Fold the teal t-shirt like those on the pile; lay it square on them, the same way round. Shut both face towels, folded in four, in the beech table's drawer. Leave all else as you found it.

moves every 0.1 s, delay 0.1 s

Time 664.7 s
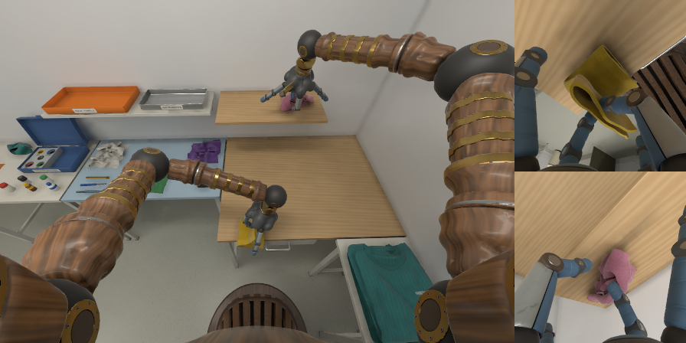C552 R543625451499594534498466594044t500468678i645500658m500531679r354500658e605543343 L498713335472596500596528498002t500511673i615500677m500489674r384500677e419611342 E500552

L505511498500500501500
L505511498500500501500
L505510498
L504510499501500501500
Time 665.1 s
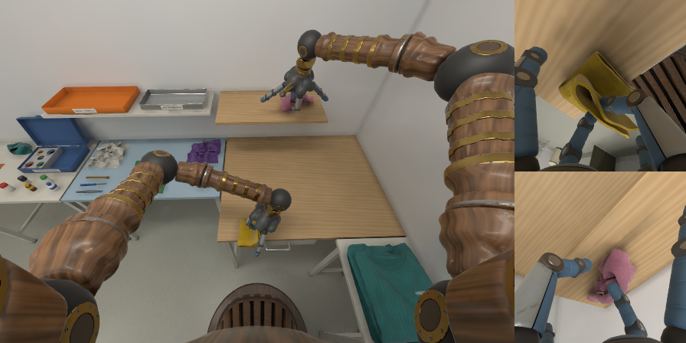C552 R543625451499594534498466594044t500468678i645500658m500531679r354500658e605543343 L500718335470596500595530498002t500511673i615500677m500489674r384500677e424614342 E500552

L503510499
L503510499500500501500
L501506498
hold
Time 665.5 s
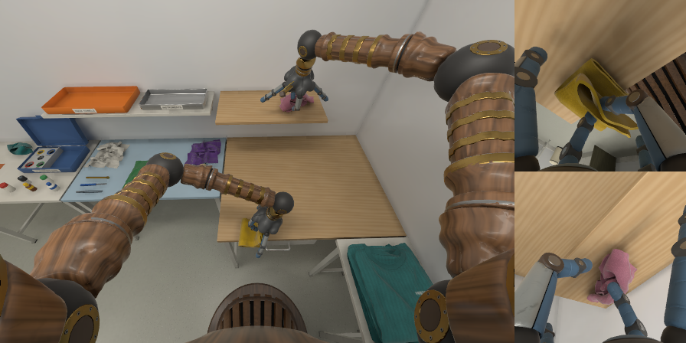C552 R543625451499594534498466594044t500468678i645500658m500531679r354500658e605543343 L502722335469595500595531498002t500511673i615500677m500489674r384500677e428616341 E500552

L499499499
hold
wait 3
L498499500
hold
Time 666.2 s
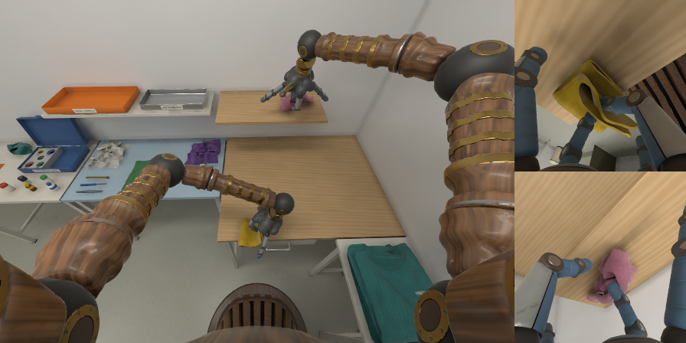C552 R543625451499594534498466594044t500468678i645500658m500531679r354500658e605543343 L502723335469595500595531498002t500511673i615500677m500489674r384500677e428616341 E500552

hold
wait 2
L498499499
L497499499
L496500499
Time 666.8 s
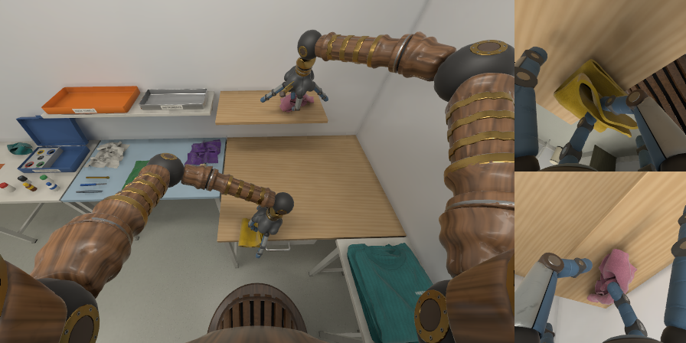C552 R543625451499594534498466594044t500468678i645500658m500531679r354500658e605543343 L502723335469595500595531498002t500511673i615500677m500489674r384500677e428616341 E500552

L496500499500501500500
L496500499
L496500499
L496500499
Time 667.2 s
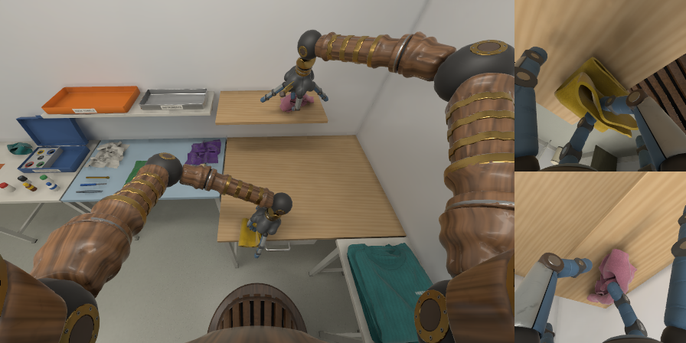C552 R543625451499594534498466594044t500468678i645500658m500531679r354500658e605543343 L500723335469595500595531497002t500511673i615500677m500489674r384500677e427616341 E500552

L496499500
hold
hold
hold
L501499498t500485490i502500499m500526480r498500499
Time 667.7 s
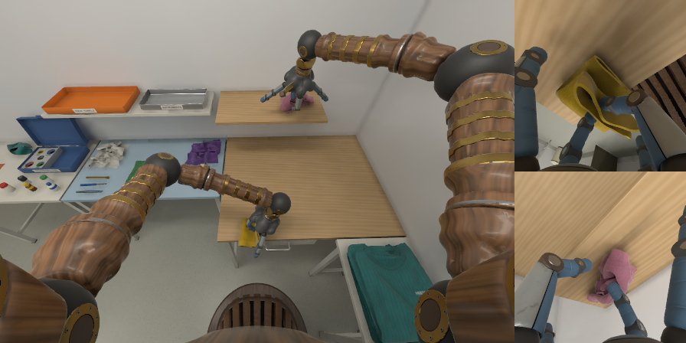C552 R543625451499594534498466594044t500468678i645500658m500531679r354500658e605543343 L499723335469595500595531497002t500511673i615500677m500489674r384500677e426615341 E500552

Lt500495497i513500493m500513491r487500493
L502498499501500499500t500508503i526500485m500495501r479500488e499504498
L502498500t500512505i522500487m500488504r481500488e500503499
L502498499t500516506i516500489m500483505r484500489
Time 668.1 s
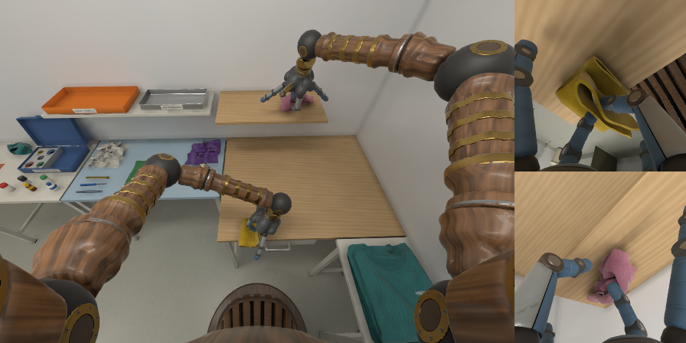C552 R543625451499594534498466594044t500468678i645500658m500531679r354500658e605543343 L500722335470595501595530497007t500514675i633500668m500488674r370500669e425616341 E500552

L502498499t500510503i509500492m500488504r487500490
L502498499t500506501m500492502
L502499499m500498500
L501499499t500503500m500496500
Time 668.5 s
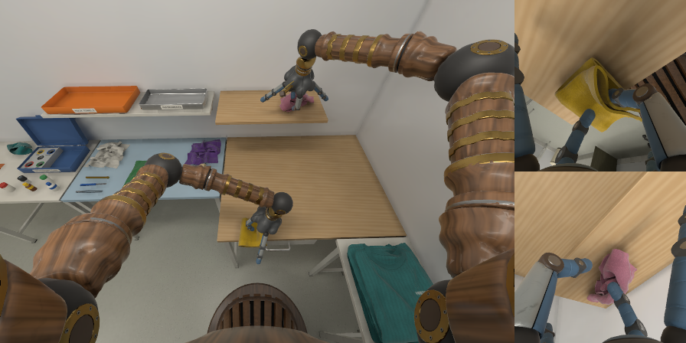C552 R543625451499594534498466594044t500468678i645500658m500531679r354500658e605542343 L501722335470595501595530497034t500527679i645500658m500473679r354500658e426616341 E500552

L501498499m500497500
hold
hold
hold
L505499499
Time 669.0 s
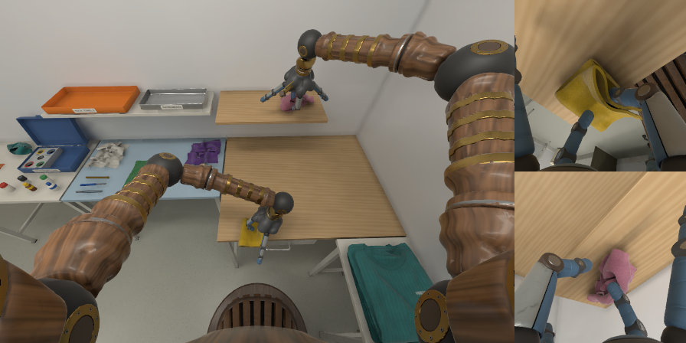C552 R543625451499594534498466594044t500468678i645500658m500531679r354500658e605542343 L502721335470595501595530497040t500530679i646500657m500470679r354500657e427616341 E500552

L511499499
L513498499500499500500
L514498500
L513497500
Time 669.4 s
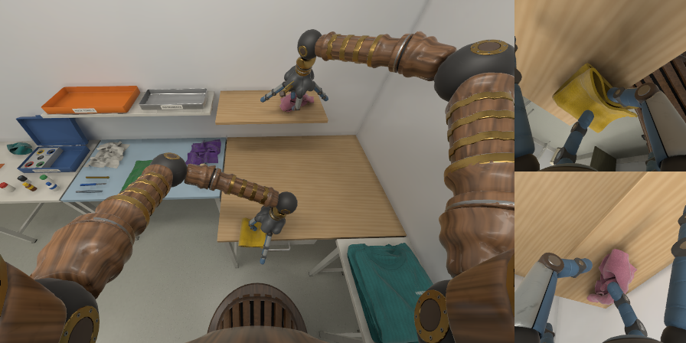C552 R543625451499594534498466594044t500468678i645500658m500531679r354500658e605542343 L506721335469595501595531498040t500530679i646500657m500470679r354500657e431616341 E500552

L511496499t500501500m500499500
L509494500500500499500
L508492501500500497500
L507489501500500496500
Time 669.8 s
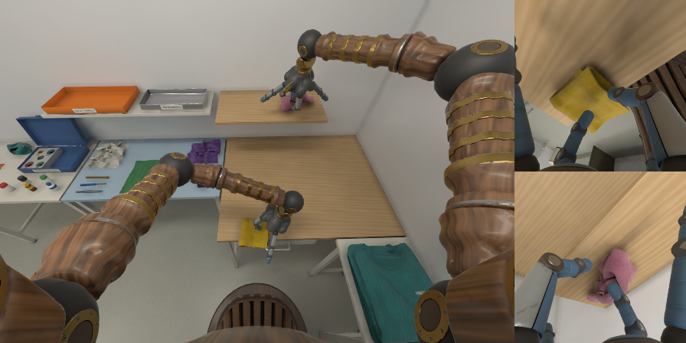C552 R543625451499594534498466594044t500468678i645500658m500531679r354500658e605542343 L511720335470595500595530498041t500530679i646500657m500470679r354500657e435616342 E500552

L505487501500500496500t500501500m500499500
L504486502500500496500
L503485503500500496500e491497501
L501485503500500497500e491497501
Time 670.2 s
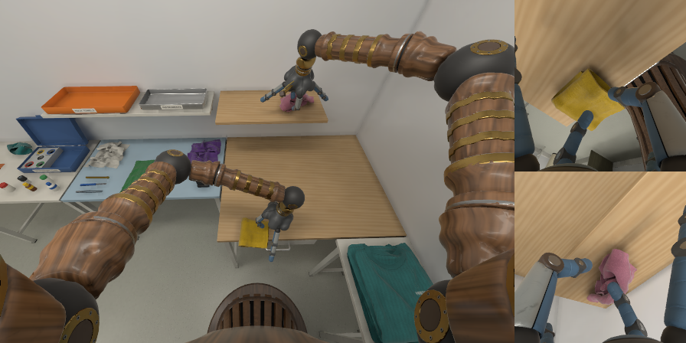C552 R543625451499594534498466594044t500468678i645500658m500531679r354500658e605542343 L515715336475597500597525498043t500531679i646500657m500469679r354500657e433614343 E500552

L500487502500500498500
L499491501
L499497500500500499500
hold
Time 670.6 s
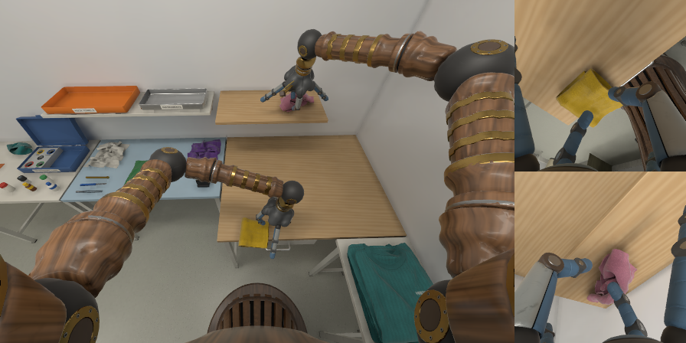C552 R543625451499594534498466594044t500468678i645500658m500531679r354500658e605542343 L515709338479598501598521498043t500532679i646500657m500469679r354500657e431612343 E500552

hold
R496499503m500501500
R492500508499500500500t500498501m500502500
R490502510498500500500
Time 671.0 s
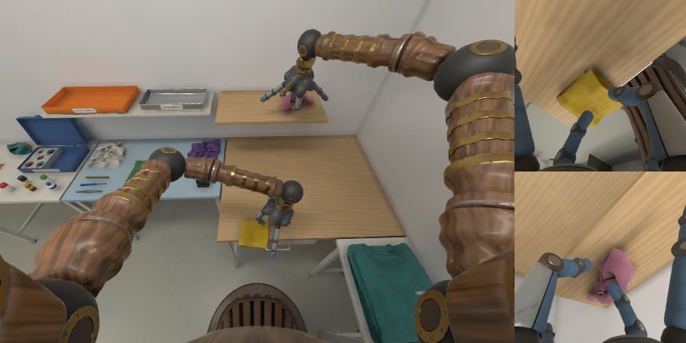C552 R543624452499594534498466594044t500468678i645500658m500531679r354500658e604543344 L515709338479598500598521498043t500532679i646500657m500469679r354500657e430612343 E500552

R490503511498500500500t500498500m500502499e476510511
R490505510m500501500e476509511 L499499499
R492505510499500500500t500498500m500502500
R493506509498500500500
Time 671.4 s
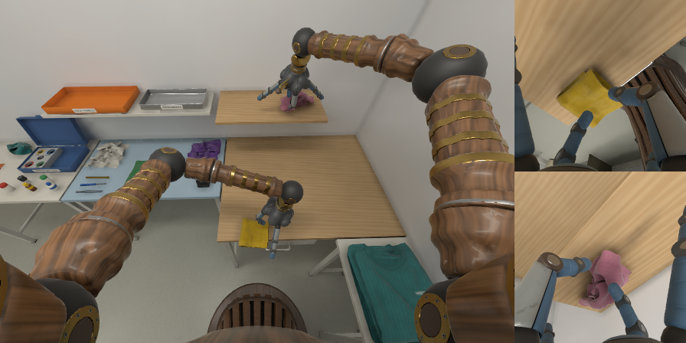C552 R539627457499595531498469595048t500466679i645500658m500533679r354500658e596546347 L515710338479598500598521498043t500532679i646500657m500469679r354500657e430612343 E500552

R493507508m500502500
R494509506499500499500t500499500
R496509505
R496509504500500500500
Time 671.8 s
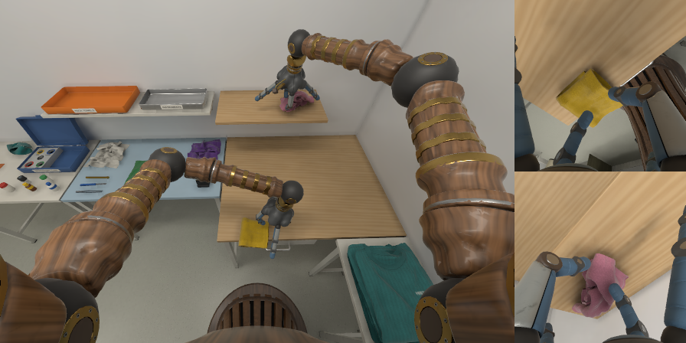C552 R536630461499596528498472596051t500465679i645500658m500535679r354500658e588551350 L515709338479598500598521498043t500532679i646500657m500469679r354500657e430612343 E500552

R497510503
R498511501
R499509500
R499505500
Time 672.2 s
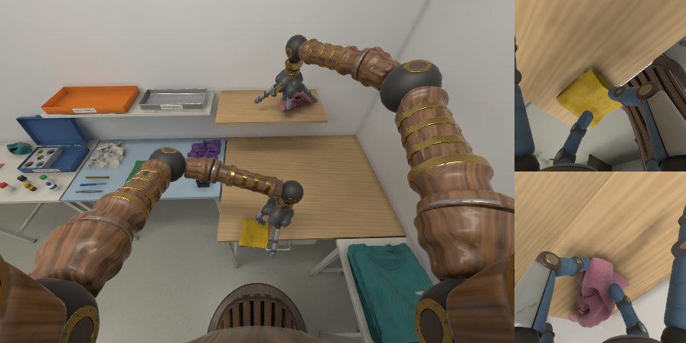C552 R535635463499596528498472596052t500464679i645500658m500536679r354500658e585555351 L515709338479598500598521498043t500532679i646500657m500469679r354500657e430612343 E500552

hold
hold
hold
hold
R499499498
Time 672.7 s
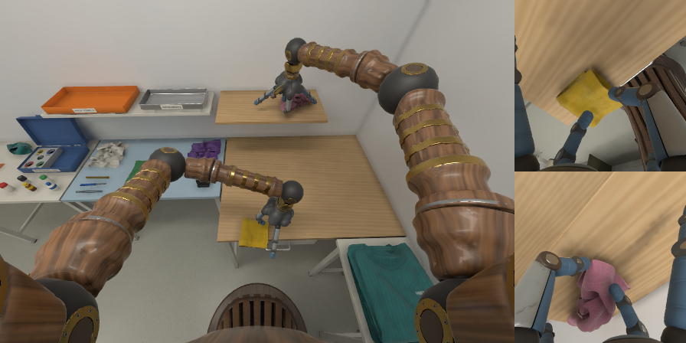C552 R535637464499596528498472596052t500464679i645500658m500536679r354500658e585556351 L515709338479598500598521498043t500532679i646500657m500469679r354500657e430612343 E500552

R498498497
R497498497
hold
hold
hold
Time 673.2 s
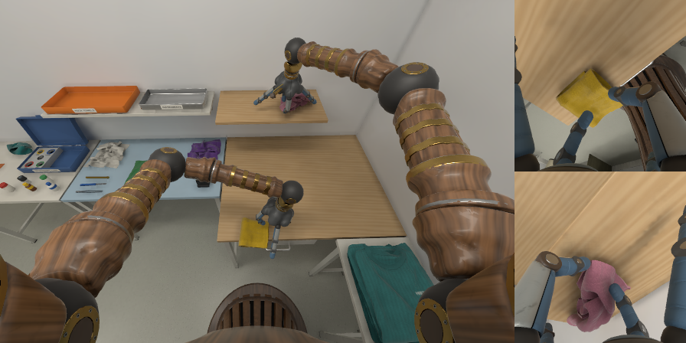C552 R535637463499596528498472596052t500464679i645500658m500536679r354500658e585555351 L515709338479598500598521498043t500532679i646500657m500469679r354500657e430612343 E500552

hold
R499500498
hold
R499500499
R500500499
R499501499
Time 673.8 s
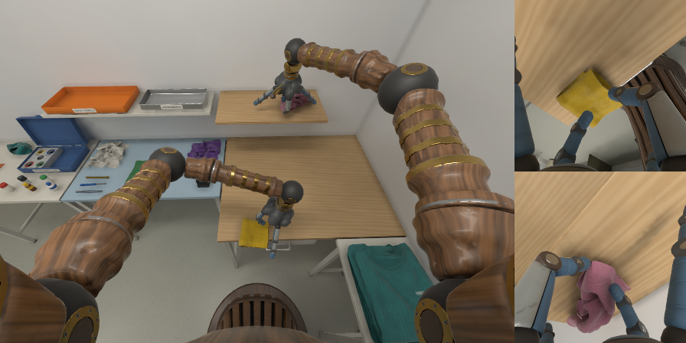C552 R535637464499596528498472596052t500464679i645500658m500536679r354500658e585556352 L515709338479598500598521498043t500532679i646500657m500469679r354500657e430612343 E500552

R499501499
R499501499
Rt500502499m500498499
Rt500505498i499500501m500493497r502500502
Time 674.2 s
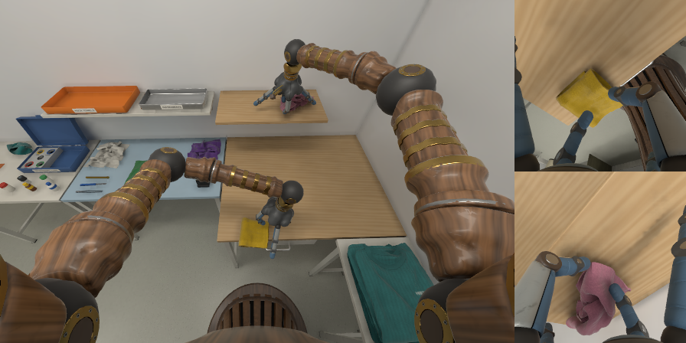C552 R535638464499596528498472596052t500464679i645500658m500536679r354500658e584557352 L515709338479598500598521498043t500532679i646500657m500469679r354500657e430612343 E500552

Rt500504500i501500499m500496500r500500499
Rt500507497i499500501m500489496r502500501
R499500499t500515493i496500503m500479490r504500504
R499501499t500519490i492500507m500473485r506500505
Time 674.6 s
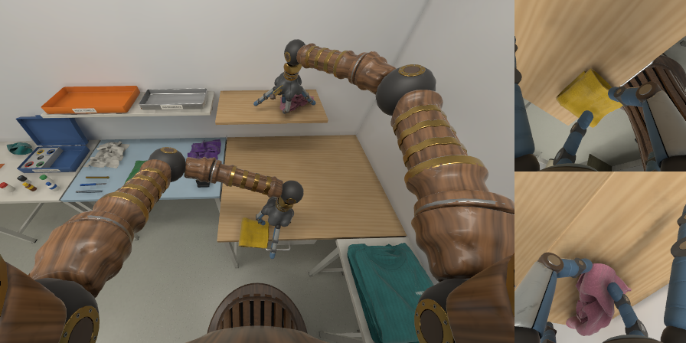C552 R535638464499596528498472596042t500469678i645500659m500530678r357500661e584557352 L515709338479598500598521498043t500532679i646500657m500469679r354500657e430612343 E500552

R499501499t500512495i491500507m500484492r507500505
R500500499t500502500i492500506m500497500r508500506
R499501498t500495504i492500506m500507506r508500506
R499501498t500494505i492500505m500509507r508500505
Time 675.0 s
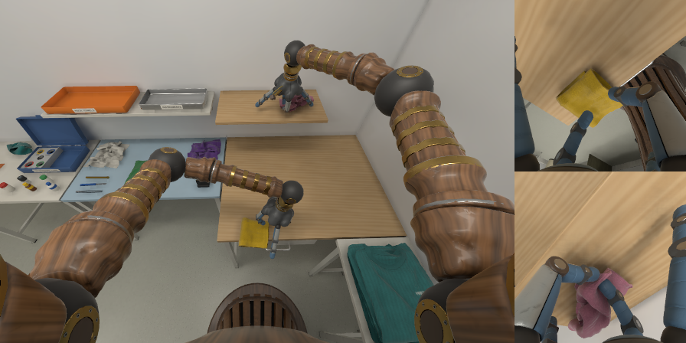C552 R535639464499596528498472596006t500484671i636500666m500510668r365500667e584557352 L515709338479598500598521498043t500532679i646500657m500469679r354500657e430612343 E500552

Rt500496504i492500505m500508506r505500504
R499500499t500500503i496500503m500503504r501500500
R499501499t500502502i497500501m500501503r500500499
R499501499t500501501i501500499r497500498
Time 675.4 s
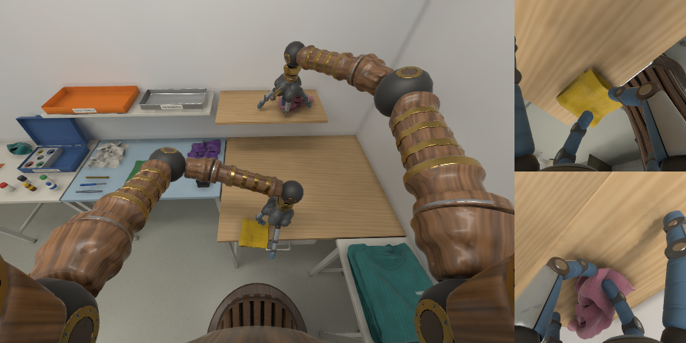C552 R535640464499596528498472596020t500479676i627500672m500518675r372500672e583558352 L515709338479598500598521498043t500532679i646500657m500469679r354500657e430612343 E500552

Ri507500495m500501502r498500498
Ri508500495r495500496
R500500498t500499501i508500495m500501501r494500496
Ri506500496m500501501r492500495
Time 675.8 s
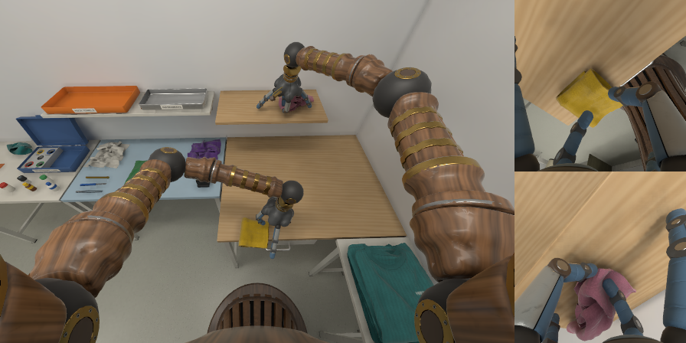C552 R535640465499596528498472596020t500480677i632500669m500519677r370500670e583558352 L515709338479598500598521498043t500532679i646500657m500469679r354500657e430612343 E500552

Ri506500496r493500495
R499500499i505500496r495500496
Rt500498501i504500497m500501500
Rt500495501i505500496m500504500r496500496
